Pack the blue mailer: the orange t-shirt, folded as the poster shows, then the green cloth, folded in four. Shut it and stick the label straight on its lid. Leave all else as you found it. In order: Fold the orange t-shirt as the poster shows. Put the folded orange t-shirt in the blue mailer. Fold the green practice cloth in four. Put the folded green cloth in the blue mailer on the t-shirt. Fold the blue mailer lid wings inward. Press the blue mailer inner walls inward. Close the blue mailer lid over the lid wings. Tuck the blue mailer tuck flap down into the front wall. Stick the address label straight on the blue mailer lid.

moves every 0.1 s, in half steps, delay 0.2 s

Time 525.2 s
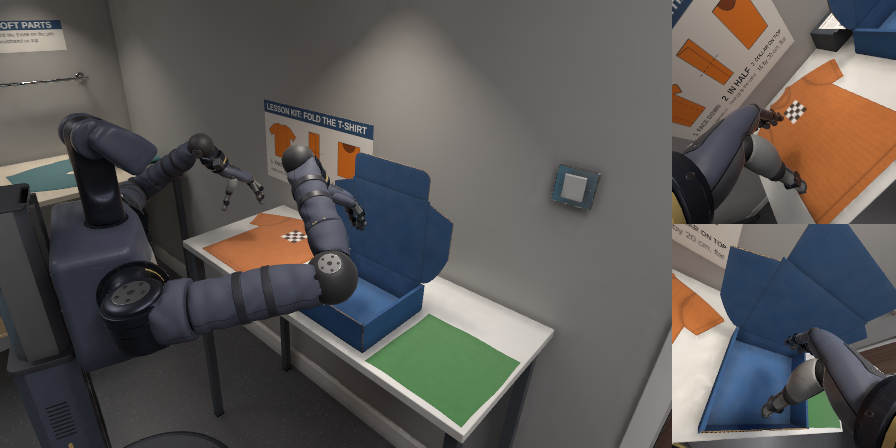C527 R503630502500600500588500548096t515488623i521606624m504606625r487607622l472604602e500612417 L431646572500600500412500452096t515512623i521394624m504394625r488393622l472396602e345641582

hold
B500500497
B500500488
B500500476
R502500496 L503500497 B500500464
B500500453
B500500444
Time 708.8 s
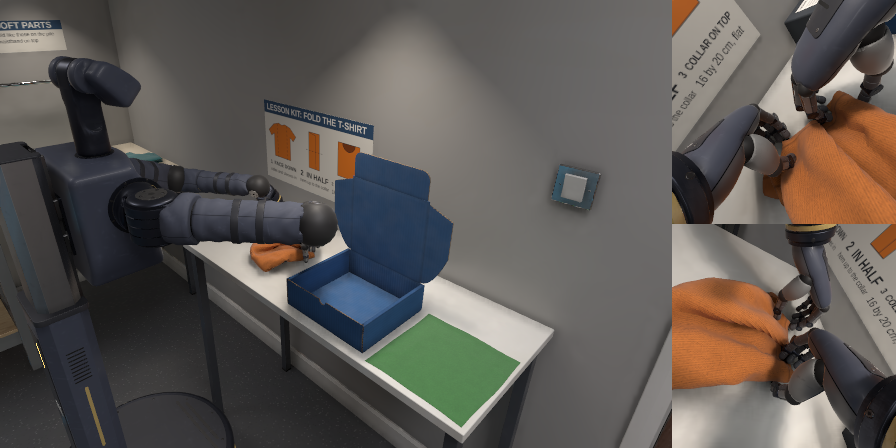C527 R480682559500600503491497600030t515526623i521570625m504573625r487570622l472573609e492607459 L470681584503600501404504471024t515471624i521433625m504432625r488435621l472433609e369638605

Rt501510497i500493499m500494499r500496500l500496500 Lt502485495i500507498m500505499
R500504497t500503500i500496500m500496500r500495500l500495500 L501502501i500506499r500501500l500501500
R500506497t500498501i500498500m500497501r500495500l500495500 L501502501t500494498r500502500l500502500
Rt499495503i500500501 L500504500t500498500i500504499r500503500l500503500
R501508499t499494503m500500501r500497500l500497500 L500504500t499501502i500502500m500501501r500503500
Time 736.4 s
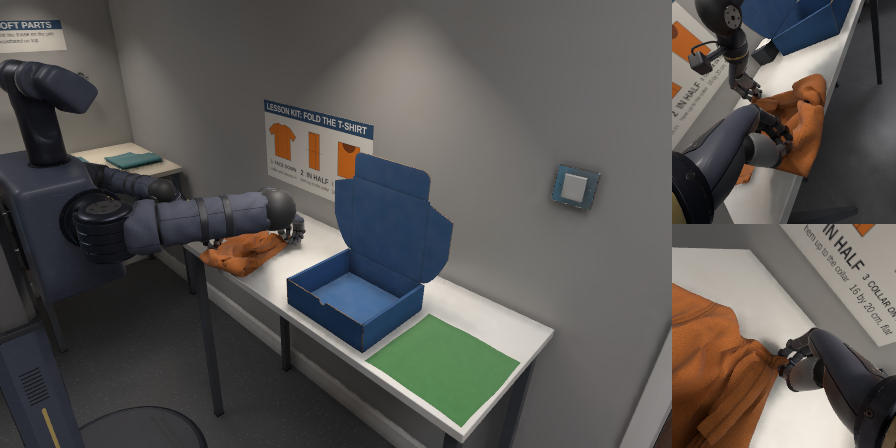C527 R465679575502600502549497587000t515549620i525560626m504550622r487552622l472554610e469607477 L407675557514599501401514497000t518454621i523441625m504444624r488446621l472444609e307636600

R526496508504504499500 L499502496500498494500
R531496510503504497500 L499502496500498494500
R529496511503504497500e497496508 L499502496500500494500
R529498511504504496500 L499502496500500494500
R531498513504504496500 L499504496499498496500
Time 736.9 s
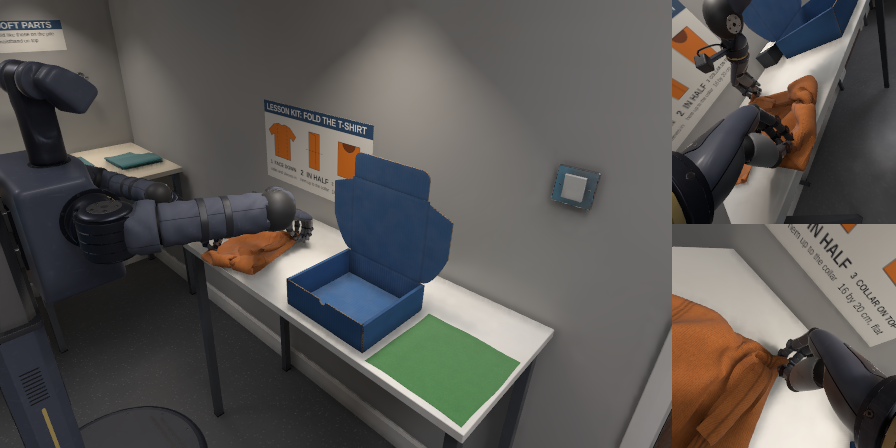C527 R472678578503600505552494585000t515549620i525560626m504550622r487552622l472553610e468607478 L407676556519598501402519496000t518453621i523441625m504444624r488446621l472444609e306638599

R529500511504504499500 L499504493499498496500
R528500513504504499500 L500502494500498494500
R526500511503504497500 L499502496500498494500
R525500513504504496500 L499502496500498494500
R524500511504504496500 L499502496500498494500
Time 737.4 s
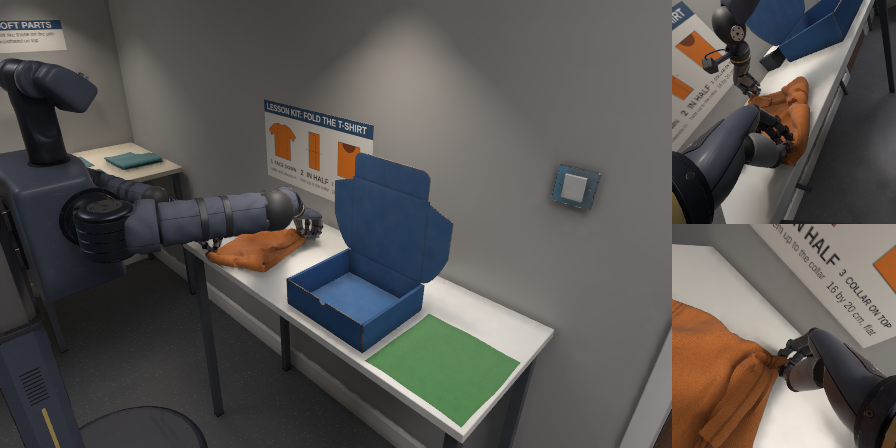C527 R481678581506599508555490583000t515549620i525561626m504550622r487552622l472553610e467608479 L407677555524597502403524494000t518453621i523441625m504444624r488446621l472444609e304640597

R524500511503504497500 L499502496500498494500
R524500511503504497500 L499502496
R519500509503504497500 L499502496500498497500
R517502509 L499502496502498496500
R517502509503502500500 L500500497502500496500
